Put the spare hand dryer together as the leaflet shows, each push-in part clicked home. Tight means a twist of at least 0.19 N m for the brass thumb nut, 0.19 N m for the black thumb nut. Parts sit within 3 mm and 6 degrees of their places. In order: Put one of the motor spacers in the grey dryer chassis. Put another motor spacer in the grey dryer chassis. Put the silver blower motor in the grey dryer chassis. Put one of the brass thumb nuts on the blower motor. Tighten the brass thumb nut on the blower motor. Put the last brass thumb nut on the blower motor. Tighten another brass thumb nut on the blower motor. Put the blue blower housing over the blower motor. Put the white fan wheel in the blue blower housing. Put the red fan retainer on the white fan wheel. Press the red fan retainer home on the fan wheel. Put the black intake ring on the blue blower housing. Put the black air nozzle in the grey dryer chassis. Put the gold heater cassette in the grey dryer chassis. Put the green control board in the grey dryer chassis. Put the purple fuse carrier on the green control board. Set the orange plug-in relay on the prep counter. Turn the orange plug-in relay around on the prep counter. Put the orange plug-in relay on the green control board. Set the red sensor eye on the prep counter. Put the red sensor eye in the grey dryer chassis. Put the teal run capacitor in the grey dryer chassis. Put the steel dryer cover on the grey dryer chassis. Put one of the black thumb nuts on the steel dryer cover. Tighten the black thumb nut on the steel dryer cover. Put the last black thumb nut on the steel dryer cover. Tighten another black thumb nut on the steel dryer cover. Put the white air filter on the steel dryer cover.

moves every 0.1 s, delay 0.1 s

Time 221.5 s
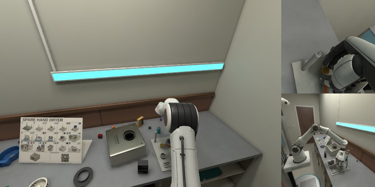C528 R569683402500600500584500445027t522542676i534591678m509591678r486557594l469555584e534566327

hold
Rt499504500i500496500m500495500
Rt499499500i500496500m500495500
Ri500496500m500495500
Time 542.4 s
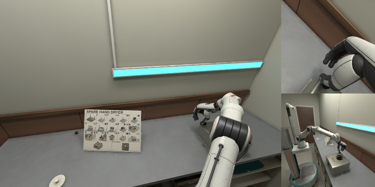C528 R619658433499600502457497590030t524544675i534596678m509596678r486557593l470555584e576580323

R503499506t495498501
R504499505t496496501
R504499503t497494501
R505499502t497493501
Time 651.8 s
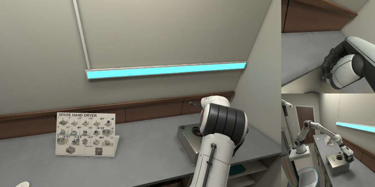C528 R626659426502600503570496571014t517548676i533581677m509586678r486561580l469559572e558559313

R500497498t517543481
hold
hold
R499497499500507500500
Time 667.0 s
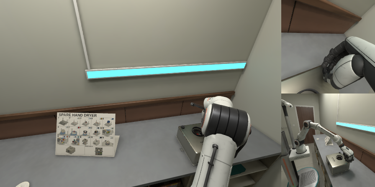C528 R626659426502600503568497574012t514549676i534579677m508585679r485561580l469559573e558559313

hold
hold
R501498498
R501498498500502500500
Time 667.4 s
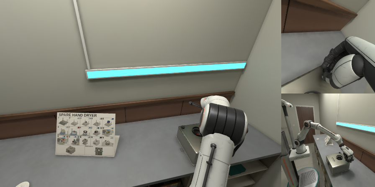C528 R626659426503600503570496571012t519549676i534579677m507586679r485561580l469559573e557559313

R500498498500508500500
R500498498500513500500
R501498498500510500500
Rt493530485i497484493m500474488
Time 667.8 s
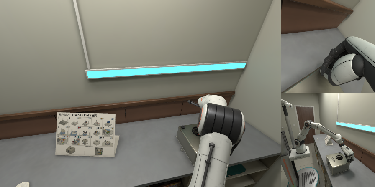C528 R626659427503600503578496563000t536571669i533579677m507583678r485561580l469559573e557559313

Rt490518491i497479492
R497499495499501500500
Rt491519491i496477491m500478489
R497499494t491520490m500477488
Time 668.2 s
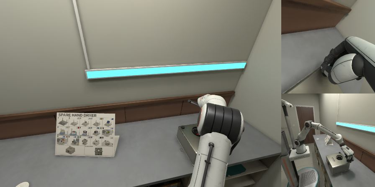C528 R626659427503600503579496562000t536571669i534582679m507581678r485561580l469559573e556560314

Rt494519491m501477489
Rt492508497i497483493m503484492r500499502l501499502
Rt489487504i498497497m503499497r500499505l501497508
Rt486473507i500507499m501509499r500499508l501498506
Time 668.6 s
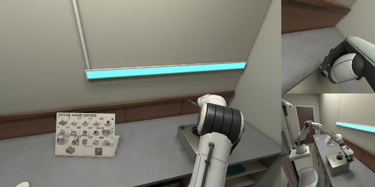C528 R626659427504600503579496561000t539571669i534582679m508581678r486560581l469558574e556560314

Rt486471508i500508500m501510500r500498506l501498508
Rt485474507m501508500r500499503l501499506
Rt488485502r500500503l501499504
Rt496497500m500501500r500500503
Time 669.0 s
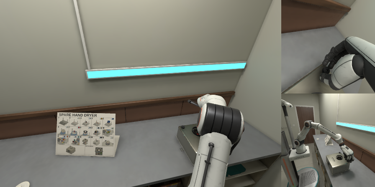C528 R626659426503600502579496561028t523542677i534590678m509592678r486558589l470555584e556560314

Rt500502500m500499500r500500503
Rm500498500r500500503
Rr500499502
hold
hold
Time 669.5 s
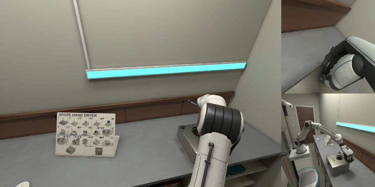C528 R626659426503600502579496561027t521542677i534590678m509591678r486557593l470555584e556560314

R500491499m500501500
R499482498
R494470497
R486464495500499500500
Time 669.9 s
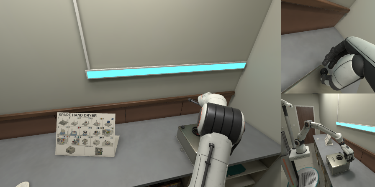C528 R625652426503600502579496561027t521542677i534590678m509591678r486557593l470555584e555558312

R470472490500496500500
R455488484500493500500
R448499481499493500500
R447503481499493501500
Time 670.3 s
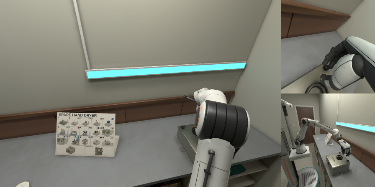C528 R611645421503600503575496566027t521542677i534590678m509592678r486557593l470555584e549552305

R446505482499493501500
R446505481499493501500
R447505481499493501500
R447505481499492501500
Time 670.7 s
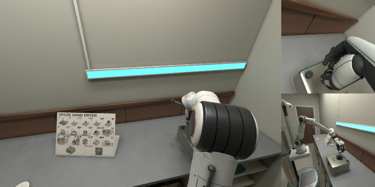C528 R588647414503600503567496574027t521542677i534590678m509592678r486557593l470555584e540545294

R447505482499492501500
R447506482499493501500
R447506482498493502500
R446506481498492502500
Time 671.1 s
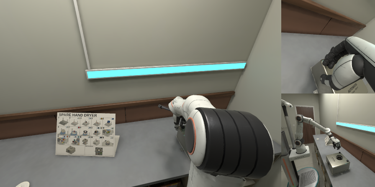C528 R565649406504600503559496581027t521542677i534590678m509592678r486557593l470555584e534542284

R447505482499492501500
R448505482499493501500
R447506482499493501500
R447506482499493502500
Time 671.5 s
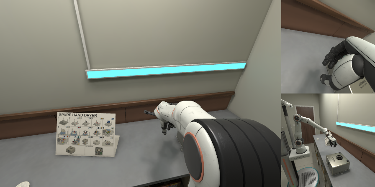C528 R539652398504600502549496587027t521542677i534590678m509592678r486557593l470555584e530540274

R447506481499492502500
R448505482499492501500
R448505482499493501500
R447506482499493502500
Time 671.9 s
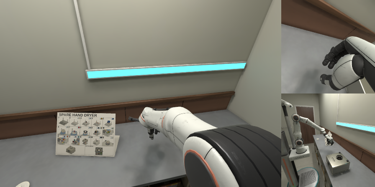C528 R519653391503600502540496592027t521542677i534590678m509592678r486557593l470555584e529540270

R447506482498492502500
R447506482498492501500
R446506482499493501500
R451505484499493501500
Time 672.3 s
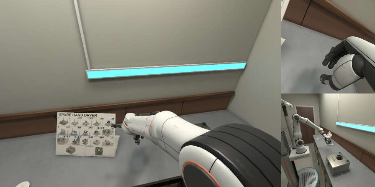C528 R495656384503600502530497595027t521542677i534590678m509592678r486557593l470555584e528540270

R470503490
R490501496499498502500
hold
hold
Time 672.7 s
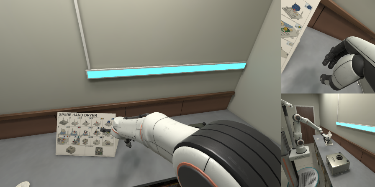C528 R485657380502600501525498597027t521542677i534590678m509592678r486557593l470555584e527540271

hold
hold
R501500501
hold
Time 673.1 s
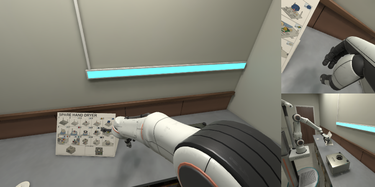C528 R485657380502600501525499597027t521542677i534590678m509592678r486557593l470555584e527540271

hold
R501500500
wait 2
R479502492500497500500
R456504485500494500500
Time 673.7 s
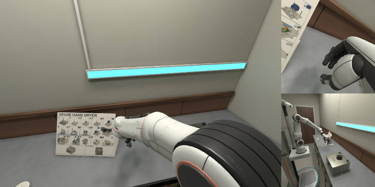C528 R485657381501600501525499597027t521542677i534590678m509592678r486557593l470555584e527540271

R447505482500493500500
R447505482500493500500
R448504482499493501500
R449504482499493501500
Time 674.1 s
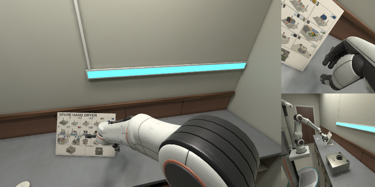C528 R464660374502600502515498599027t521542677i534590678m509592678r486557593l470555584e521540275

R448504482499492501500
R449505482499492501500
R448505482499492502500
R449504483500493502500
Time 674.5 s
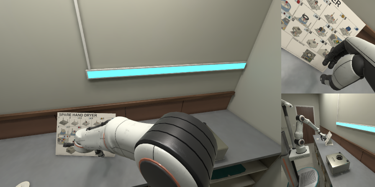C528 R438662365502600501503499600027t521542677i534590678m509592678r486557593l470555584e510543280

R448504483500493501500
R449504482499493501500
R449504482499492502500
R448504482500492502500
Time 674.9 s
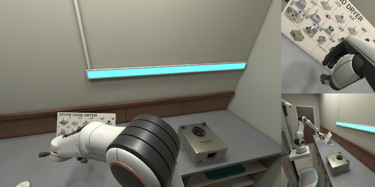C528 R418664358502600501494499600027t521542677i534590678m509592678r486557593l470555584e501546282

R448504483500493501500
R449504483499493501500
R450504483499493502500
R449504483500493502500
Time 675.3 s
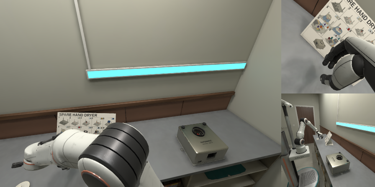C528 R392667350502600500482500598027t521542677i534590678m509592678r486557593l470555584e485555283

R448504482500492502500
R449504482500492501500
R448503483500493501500
R448504483500493502500
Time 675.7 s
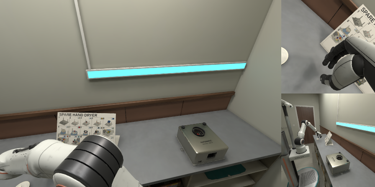C528 R369669342502600500471500596027t521542677i534590678m509592678r486557593l470555584e471565283

R449504483500493502500
R449504483500493502500
R452507484500493502500
R458512487500494502500
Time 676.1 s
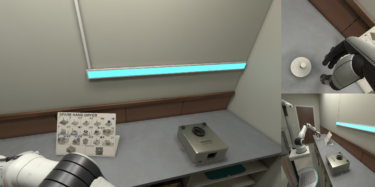C528 R346671335502600500461501592027t521542677i534590678m509592678r486557593l470555584e458581282

R475517492500496502500
R491518497
R499510500
R501501501
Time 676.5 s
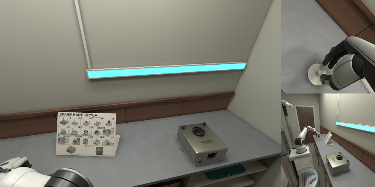C528 R337678332502600500457501590027t521542677i534590678m509592678r486557593l470555584e454589282

hold
hold
hold
hold
hold
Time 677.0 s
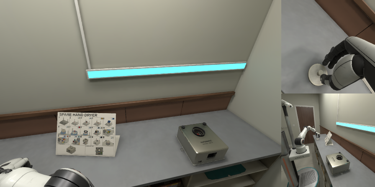C528 R336679332500600500457500590027t521542677i534590678m509592678r486557593l470555584e454589282

R502498500
hold
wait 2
R500505496
R498510493
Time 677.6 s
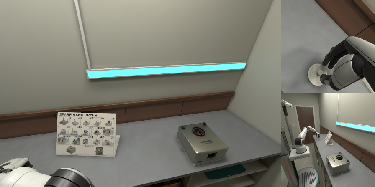C528 R337679332500600500457500590027t521542677i534590678m509592678r486557593l470555584e454589282

R499513494
R500511498
R501509499
R501507499
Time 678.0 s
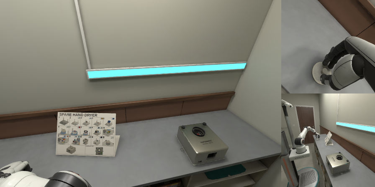C528 R336685330500600500457500590027t521542677i534590678m509592678r486557593l470555584e452592282

hold
hold
hold
hold
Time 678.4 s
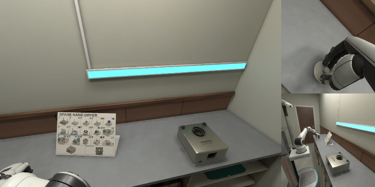C528 R336686330500600500457500590027t521542677i534590678m509592678r486557593l470555584e452592282

Rt500503500i500496500m500498500
Rt500505500i500494500m500495500
Rt500505500i500494500
Rt500505500i500494500m500495500
Rt500505500i500494500m500495500
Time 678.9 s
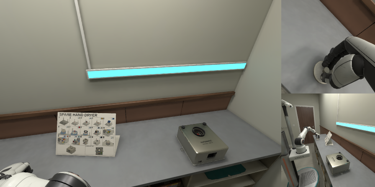C528 R336686330500600500457500590017t521547677i534584678m509587678r486557593l470555584e452592282

Rt500505500i500493500m500495500
Rt500500499i499493499m500495500
Rt501505498i499497498m500499499
Rt501513496i498496498m500497498r500501497l500501497
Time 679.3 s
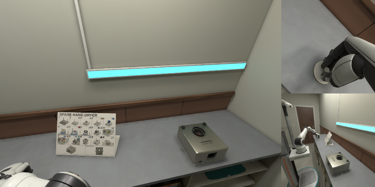C528 R336686330500600500457500590010t521548677i534578678m509582678r486557593l470555584e452592282

Rt502519494i498495497m499495497r500500496l501500496
Rt501513496i499494498m499495498r500500496l501501496
Ri499493498r500500496l501501496
Rr500501496
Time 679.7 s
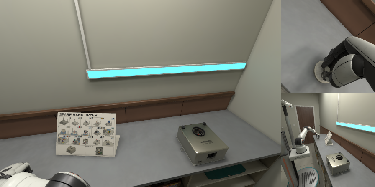C528 R336686330500600500457500590007t521552676i534579678m508583678r486557589l470556580e452592282

Rr500501496l500501497
Rr500501496l500501497
hold
R502493500r500501496l500501497
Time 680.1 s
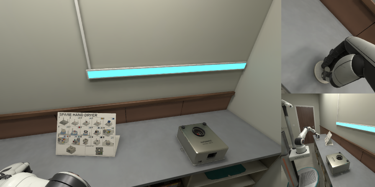C528 R336686330500600500457500590007t521552676i534579678m508583678r486558584l470558576e452592282

R504486500
R515483503
R529485507t502511497m500494497r499502498l500501499
R542487511
